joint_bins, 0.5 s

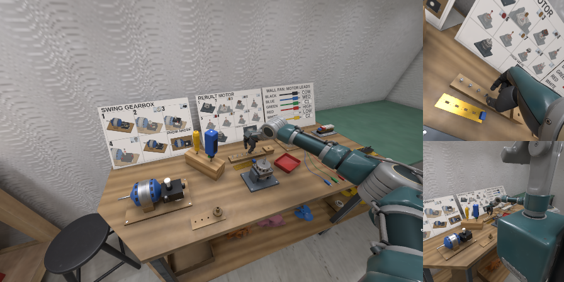R joints 81 58 -82 84 72 -52 21, 667 -290 899, 5 1 -100, 99 16 5, 8, tips 15 30 124, 16 63 125, 6 44 74, -10 40 66, -21 39 60. Torso joints 625. Base. Head -9 36. Camera 140 -18 1362, 80 -12 -59, -16 -99 0

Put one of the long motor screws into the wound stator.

120 127 127 127 123 136 131 24 128 128 128 128 128 128 128 128 128 128 128 128 128 128 128 128 128 128 128 128 128
